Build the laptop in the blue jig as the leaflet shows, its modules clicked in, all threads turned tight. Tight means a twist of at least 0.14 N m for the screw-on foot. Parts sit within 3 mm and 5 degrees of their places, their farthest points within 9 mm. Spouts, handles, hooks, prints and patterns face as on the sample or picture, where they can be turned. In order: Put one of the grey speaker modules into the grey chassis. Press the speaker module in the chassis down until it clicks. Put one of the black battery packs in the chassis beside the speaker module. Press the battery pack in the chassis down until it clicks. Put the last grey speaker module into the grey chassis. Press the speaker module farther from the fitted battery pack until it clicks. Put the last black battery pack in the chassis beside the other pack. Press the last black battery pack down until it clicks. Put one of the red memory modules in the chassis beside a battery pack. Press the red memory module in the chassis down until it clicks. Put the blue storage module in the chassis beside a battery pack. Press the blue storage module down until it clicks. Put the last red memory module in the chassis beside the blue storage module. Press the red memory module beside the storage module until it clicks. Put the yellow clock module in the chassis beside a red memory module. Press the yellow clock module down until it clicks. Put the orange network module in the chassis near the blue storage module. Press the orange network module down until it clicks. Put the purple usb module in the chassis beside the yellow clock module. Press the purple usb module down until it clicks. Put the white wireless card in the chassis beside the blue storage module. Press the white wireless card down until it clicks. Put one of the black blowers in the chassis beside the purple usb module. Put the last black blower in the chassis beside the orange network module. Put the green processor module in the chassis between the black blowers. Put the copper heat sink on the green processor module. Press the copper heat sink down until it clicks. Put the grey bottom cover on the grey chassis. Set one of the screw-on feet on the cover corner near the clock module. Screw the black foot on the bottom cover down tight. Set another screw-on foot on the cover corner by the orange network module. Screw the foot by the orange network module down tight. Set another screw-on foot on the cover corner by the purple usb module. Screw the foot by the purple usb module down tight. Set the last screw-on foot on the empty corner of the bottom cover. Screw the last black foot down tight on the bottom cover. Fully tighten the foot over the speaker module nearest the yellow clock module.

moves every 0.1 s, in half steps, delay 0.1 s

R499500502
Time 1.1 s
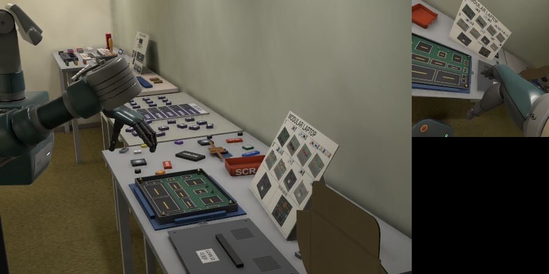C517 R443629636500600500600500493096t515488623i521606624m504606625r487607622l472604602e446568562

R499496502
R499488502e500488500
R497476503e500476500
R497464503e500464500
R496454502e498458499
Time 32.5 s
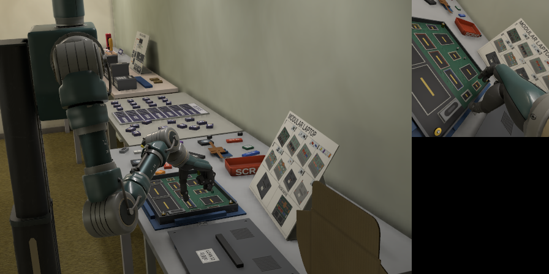C517 R488666644507599507569490572067t515505625i523587626m507587625r490540566l479539559e449639545

B540476579
B538477575
B534479568
B529482558
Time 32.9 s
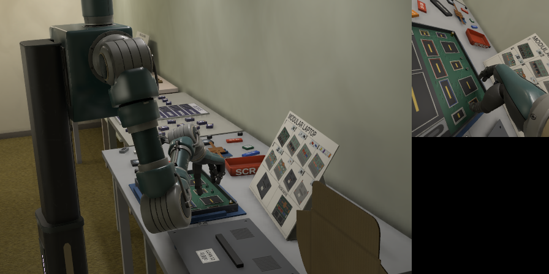C517 R495666656505599509552490585067t515505625i523587626m507587625r490540566l479539559e478639551

R494498501 B523485546
B516490532
B508495516
hold
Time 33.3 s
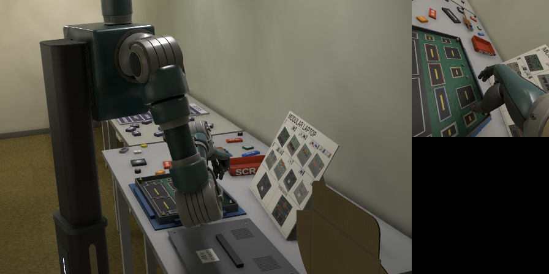C517 R498666662504599509543490589067t515505625i523587626m507587625r490540566l479539559e491639556

hold
hold
hold
hold
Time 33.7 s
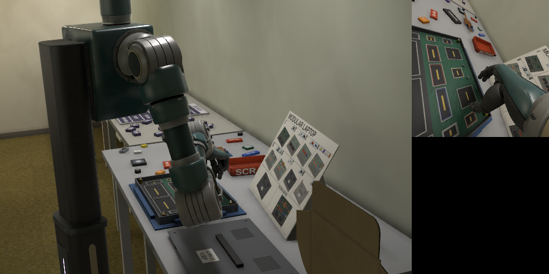C517 R497666662505599509544490589067t515505625i523587626m507587625r490540566l479539559e490639556

hold
hold
hold
R510500498500496500500
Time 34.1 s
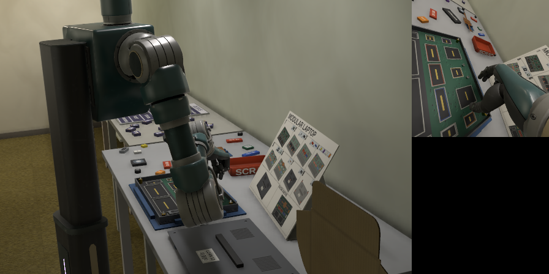C517 R497666662504599509544490589067t515505625i523587626m507587625r490540566l479539559e491639556

R525500494500490500500
R553500489500480500500
R576500482500472500500
R595500474498464499500
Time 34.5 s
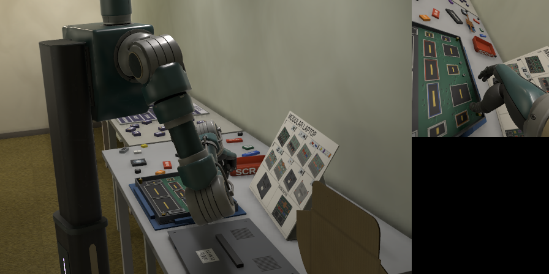C517 R507666660503600509532490594067t515505625i523587626m507587625r490540566l479539559e502634552

R599500467497460500500
R591500450499460502500
R578500435499462502500
R562498414500464500500
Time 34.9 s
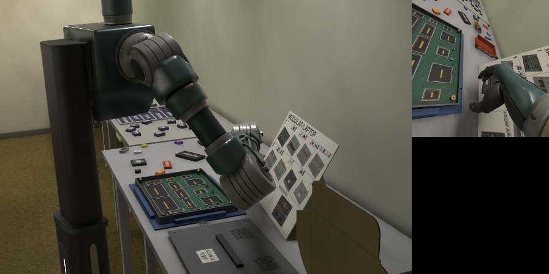C517 R526666650501600508506492600067t515505625i523587626m507588625r490540566l479539559e521619541

R548498402498466499500
R534500394497468500500
R527502393497470500500
R518502389497470500500
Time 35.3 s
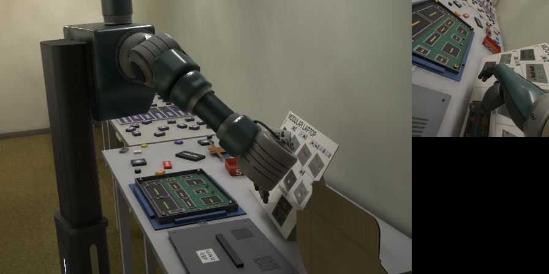C517 R535666630499600507483493598067t515505625i523587626m507588625r490540566l479539559e527601526

R512502386497472500500
R506502387497472500500
R504502387497472500500
R512502389498470499500
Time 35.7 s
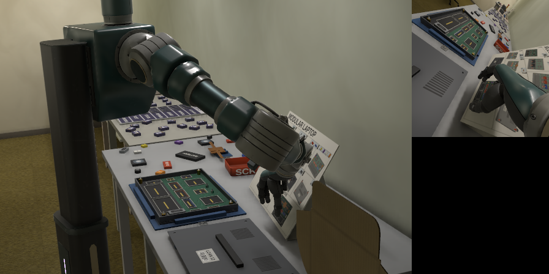C517 R537666607498600505465495593067t515505625i523587626m507588625r490540566l479539559e525587513

R527500393497466497500
R545500403497462497500
R560502412497460500500
R574502424497460500500
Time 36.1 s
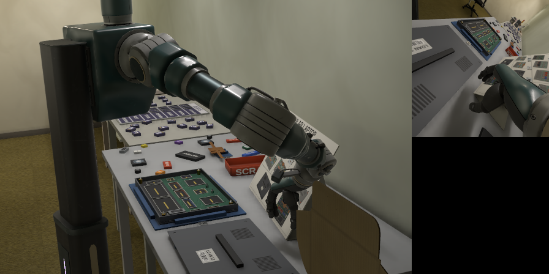C517 R546667586498600503443496582067t515505625i523587626m507588625r490540566l479539559e523580509

R583500438498464499500
R591500458497478497500
R591502476497494497500
R595502497497512497500
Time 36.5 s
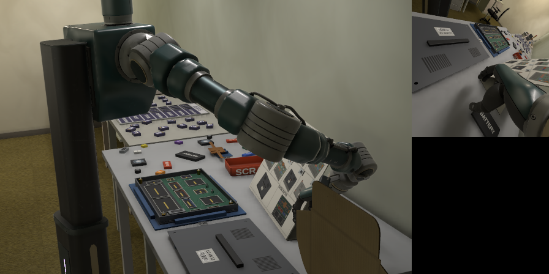C517 R564667576498600502430497572067t515505625i523587626m507588625r490540566l479539559e527587516

R596500515497528497500
R594502530496544499500e530526552
R589506539496552499500
R578514540498550499500
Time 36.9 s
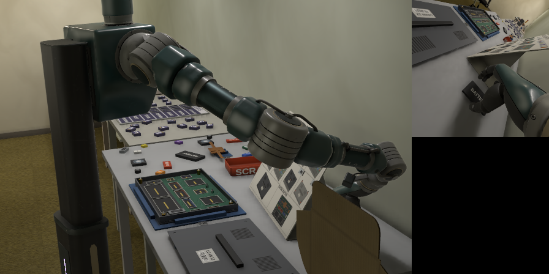C517 R584668581499600500452499587067t515505625i523587626m507588625r490540566l479539559e533592526

R562520535500540497500
R538524520498526499500
R517520511498514499500
R502512504
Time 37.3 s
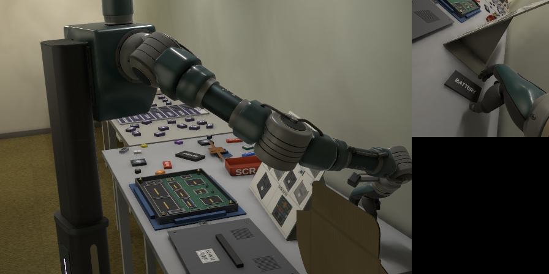C517 R593672586499600500470500595067t515505625i523587626m507588625r490540566l479539559e535596533

hold
R497500500
hold
hold
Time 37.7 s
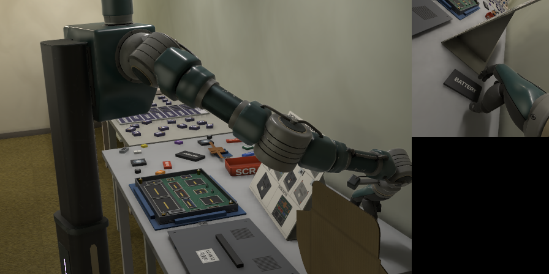C517 R593673586500600500471500596067t515505625i523587626m507588625r490540566l479539559e535597533

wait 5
R494494501
hold
hold
hold
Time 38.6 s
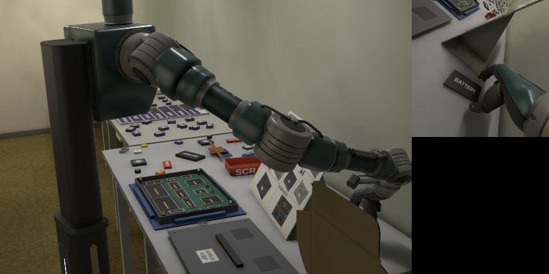C517 R593672586500600500471500596067t515505625i523587626m507588625r490540566l479539559e535597533

R489498501
R480498499
R473504499501502498500
R473516499
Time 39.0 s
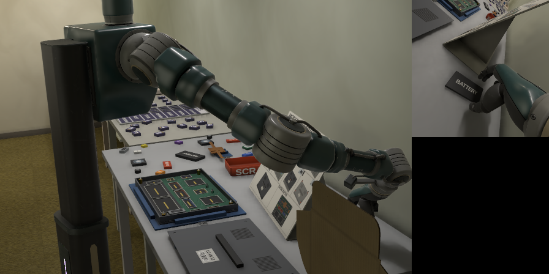C517 R590673586500600500471500596067t515505625i523587626m507588625r490540566l479539559e533596530

R472530500500502500500
R474536500t500502500i500498500m500497500
R483534502500502500500t500504500i500496500m500495500
R492528501
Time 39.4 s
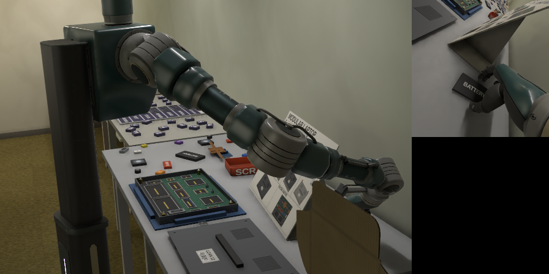C517 R586679585500600500472500596063t515507625i523585626m507585625r490540566l479539559e531599529

R497516500t500504500i500496500m500495500
Rt500503500i500496500m500495500
Rt499504500i500495500m500495500
Rt499504500i500495500m500495500
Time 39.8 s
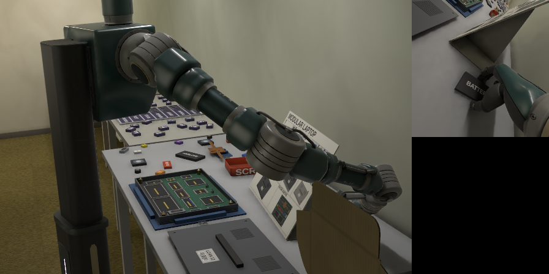C517 R586682586500600500472500596054t515511625i523580626m507579625r490540566l479539559e531600530

Rt500504500i500495500m500498500
Rt500499500i500498500m499500500
Rt500504499m500498499r500500499
Rt501509499i500497499m500495499r500500497l500501498
Rt501513499i500495499m500494499l501500497
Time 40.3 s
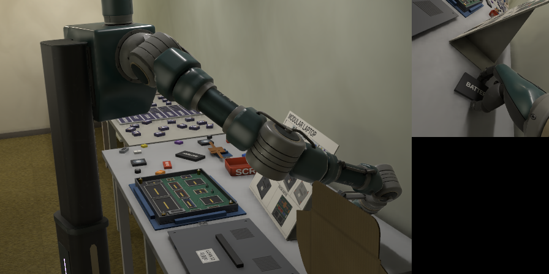C517 R586682585500600500472500596051t515512624i524578626m507578625r490540565l479539559e531600530

R497494500r500500497l501501497
R497488500t501513499i499493500m499493499r500500497l501501497
R497478500
R497472500i499493499r500500497l500500498
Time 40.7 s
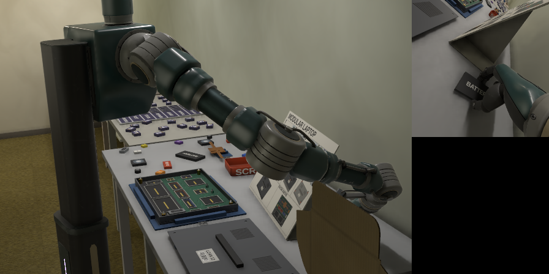C517 R586680585500600500473500596050t515512624i523578626m506577626r490540562l479540555e531599529

R497474500r500500497l500500498
Re505488497
R496494502i500494499m500493498r500501497l500501498
hold
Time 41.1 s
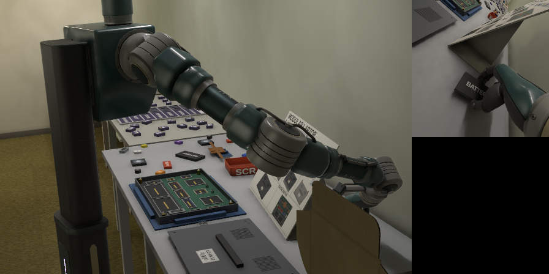C517 R586677585500600500473500596050t515512624i523577625m506577626r491541559l479540553e531596527

hold
Rt500513499r499501499l500501499
R497498500e492518507
Re484534510
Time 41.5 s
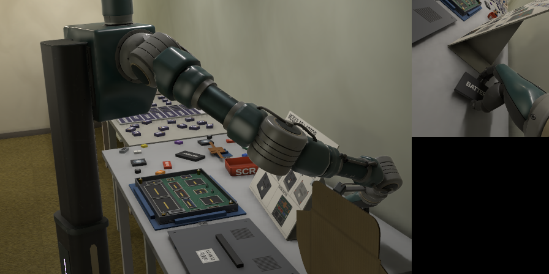C517 R586677585500600500472500596050t515512625i523577625m506577625r490542557l478541552e531597527

Rm500494499r500501499e479544514
Re479544516
R496500499e479544519
Re478544524
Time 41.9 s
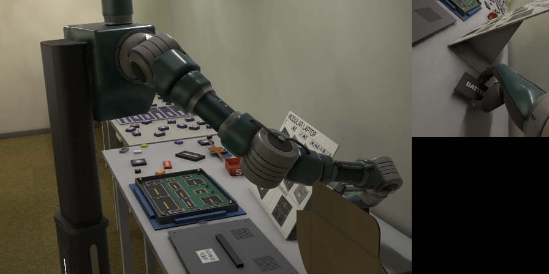C517 R586677586500600501472499596050t515512625i524577625m506577625r490543556l478542551e526606530

Re479546529
Re481544533
Re481544536
R496500502e483542540
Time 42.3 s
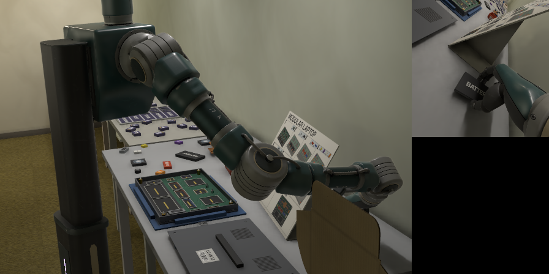C517 R586677585500600501472500596050t515512625i524577625m506577625r490543556l478542551e521615535

Re484540546
R494498501499500502500e485536550
Re489532552
Re492524548
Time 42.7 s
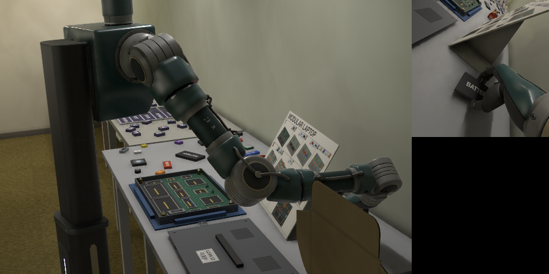C517 R586677585500600500473500596050t515512625i524577625m506577625r490543556l478542551e518623545

hold
hold
hold
R497488500
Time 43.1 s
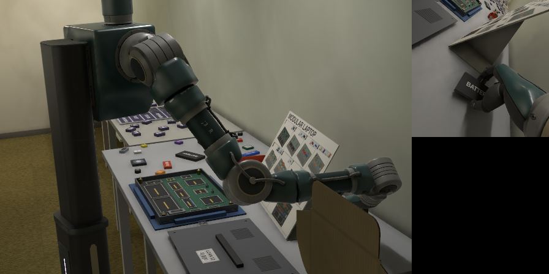C517 R586677585500600500473500596050t515512625i524577625m506577625r490543556l478542551e517624548

R494474501500502500500
R478460490500512500500
R457454480500526500500
R431462468498540499500
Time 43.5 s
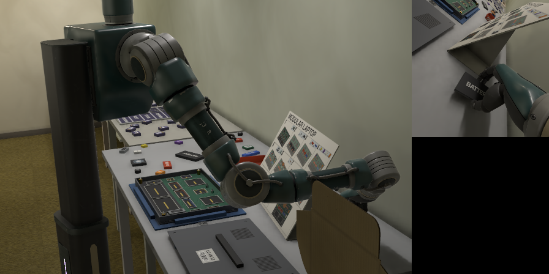C517 R582670584500600500480500598050t515512625i524577625m506577625r490543556l478542551e511626543

R418474462500550500500e385538458
R409486457500554500500e370538470
R409492457500554500500e366530482
R409496457499554502500e365522489
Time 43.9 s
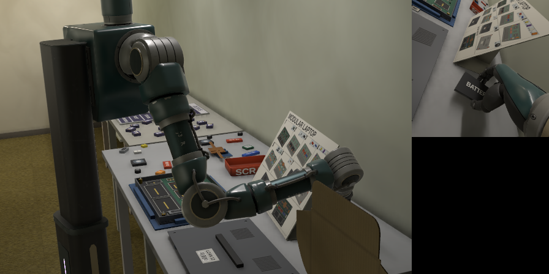C517 R565666576501600500516500599050t515512625i524577625m506577625r490543556l478542551e486633536

R409496457499554502500e364514500
R407498459499554502500e363508513
R410496458499552502500e364492506
R419498463499546502500e380472483
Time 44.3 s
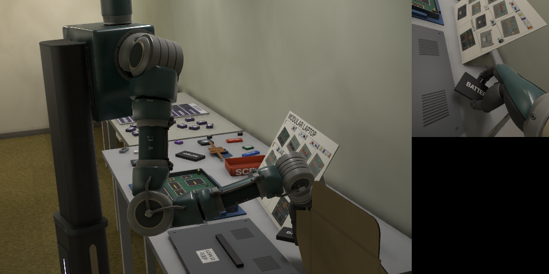C517 R547666567500600500551500586050t515512625i524577625m506577625r490543556l478542551e458635537

R433496469497536500500e402460465
R454498478498522499500e434464464
R472498487e462474474
R487500497500502500500e487486484
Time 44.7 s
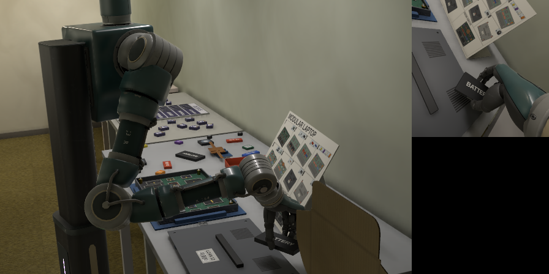C517 R537665562501600500566500575050t515512625i524577625m506577625r490543556l478542551e443628531

hold
hold
hold
hold
hold
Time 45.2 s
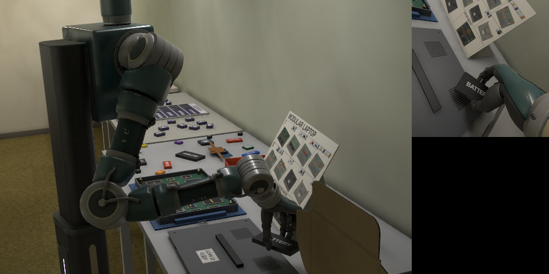C517 R536665562501600500566500575050t515512625i524577625m506577625r490543556l478542551e442627530

R500500503
R500502503
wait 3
B500502500
B499507501
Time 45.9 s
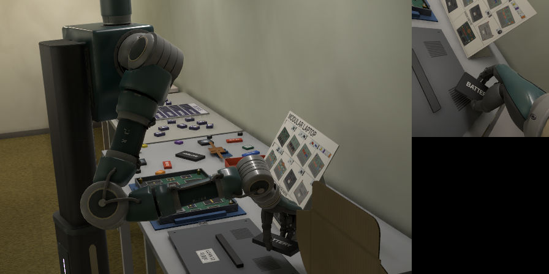C517 R537666562501600500566500575050t515512625i524577625m506577625r490543556l478542551e442627531

B499514503
B498522505
B498530507
B497538509
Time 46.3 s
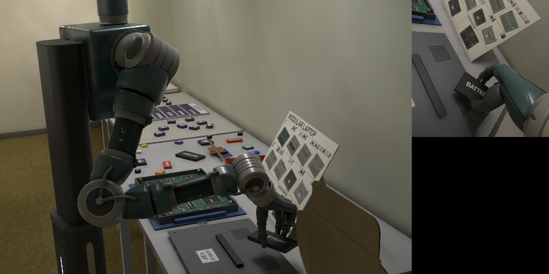C517 R532666569500600500565500576050t515512625i524577625m506577625r490543556l478542551e438627537

B497544511
B496550512
B495555513
B495561514
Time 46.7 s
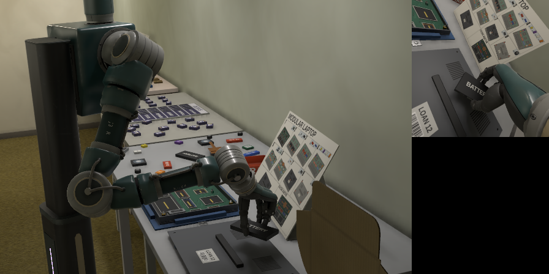C517 R521666588500600500562500578050t515512625i524577625m506577625r490543556l478542551e428627552

B494565515
B494570516
B494573517
B494575518
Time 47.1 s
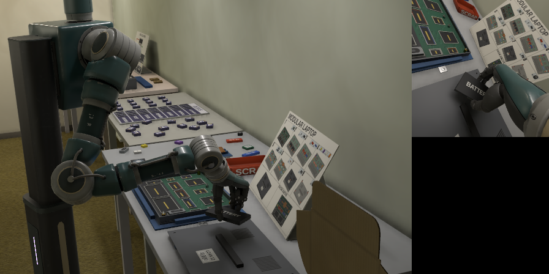C517 R503666613501600500559500581050t515512625i524577625m506577625r490543556l478542551e412627574

B493576518
B493577518
B493578518
B494577518
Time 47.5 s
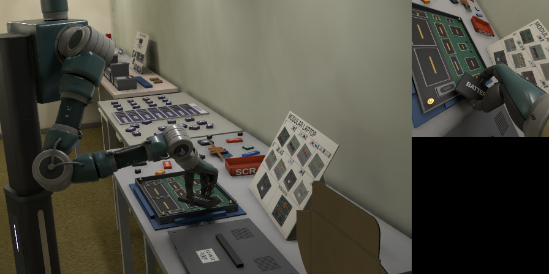C517 R483666641501600500555500584050t515512625i524577625m506577625r490543556l478542551e394627596

B493576518
B494573518
B494570517
B495566516
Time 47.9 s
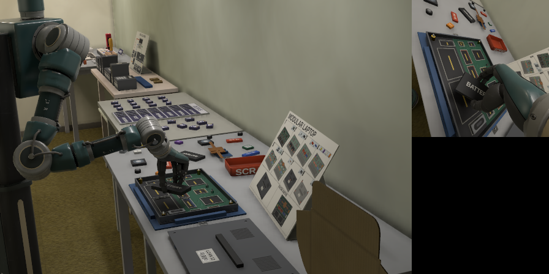C517 R462666667501600500550500586050t515512625i524577625m506577625r490543556l478542551e375627618

B495562514
B495557513
B495551512
B496545511
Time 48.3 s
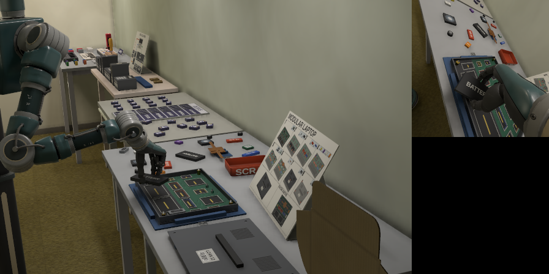C517 R444666686501600500547500588050t515512625i524577625m506577625r490543556l478542551e360627634

B497538509
B498531507
B498524506
B499517504
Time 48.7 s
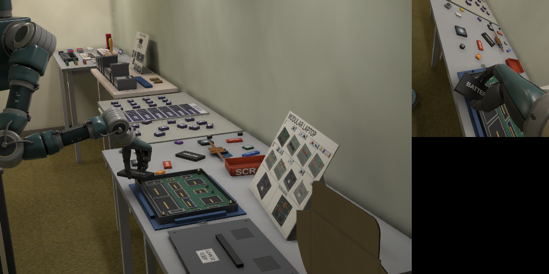C517 R434666697501600500545500589050t515512625i524577625m506577625r490543556l478542551e350627643

hold
hold
hold
hold
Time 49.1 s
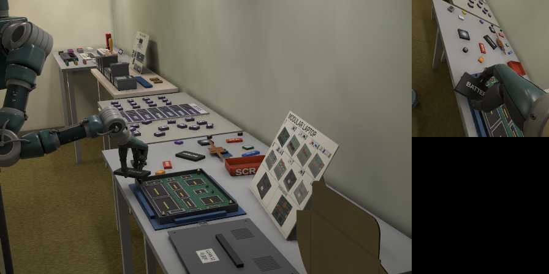C517 R432666698501600500545500589050t515512625i524577625m506577625r490543556l478542551e349627644

hold
R496498505
hold
hold
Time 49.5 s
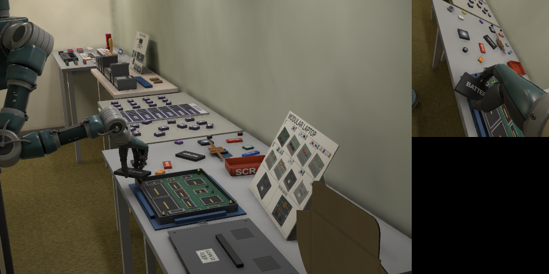C517 R432666698501600500545500589050t515512625i524577625m506577625r490543556l478542551e349627644

hold
R505500494500502500500e506494489
R514498483500506500500e512486476
R529500461500518500500e514482470
R542500444500530500500
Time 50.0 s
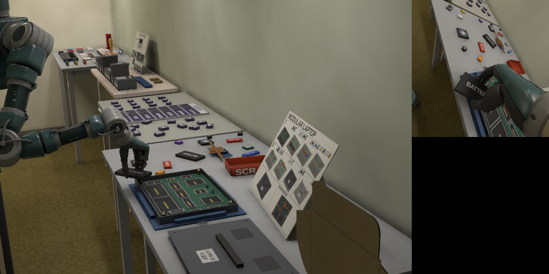C517 R434666696500600500547500588050t515512625i524577625m506577625r490543556l478542551e351625640

R552502429500540500500
R558500421500546500500
R562500417500550500500
R564500418500550500500
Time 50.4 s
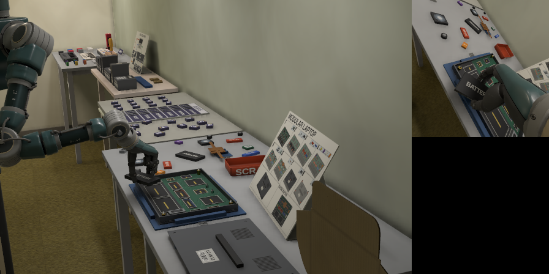C517 R445666681500600500570500571050t515512625i524577625m506577625r490543556l478542551e352626641

R562502419497550500500e525518520
R558506421497548500500
R548512434498540499500
R539518449498530499500
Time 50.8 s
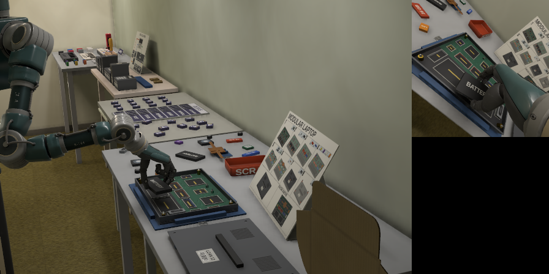C517 R458667665500600500590500544050t515512625i524577625m506577625r490543556l478542551e357629644

R524520470498518499500
R511518486
R501512498500502500500
hold
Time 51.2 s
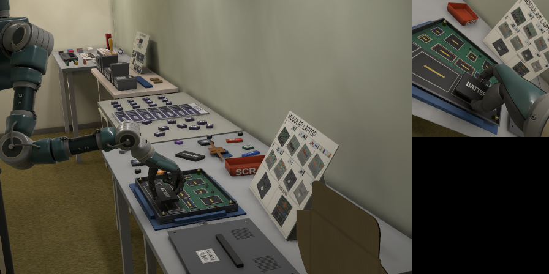C517 R463671659500600500594500533050t515512625i524577625m506577625r490543556l478542551e359630646

hold
hold
R499498502
hold
hold
R500496500
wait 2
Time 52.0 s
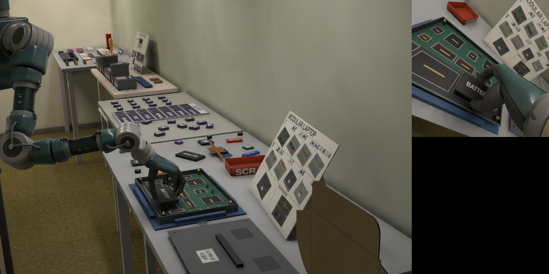C517 R463670659500600500594500533050t515512625i524577625m506577625r490543556l478542551e359630646

hold
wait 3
R499508502
R500518500
R498524499
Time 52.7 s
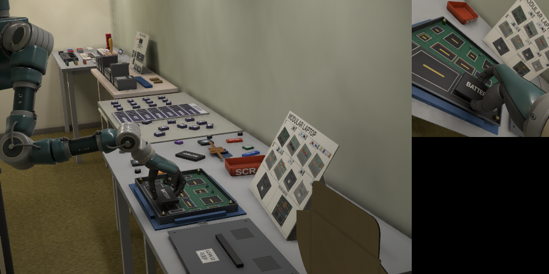C517 R463672659500600500594500533050t515512625i524577625m506577625r490543556l478542551e359630646

R498524499500498500500
R498518499
R500512500m500493498
R499508502
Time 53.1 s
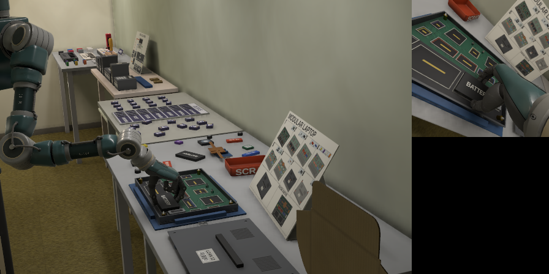C517 R463676658500600501594500534050t515512625i524577625m506577625r490543556l478542551e359630646

R499506502t501510499i499496500m500495499
R499504502t500504500i500499500m500499500
R499504502t500499500i500501500m500501500
Rt500499500i500502500m500502500
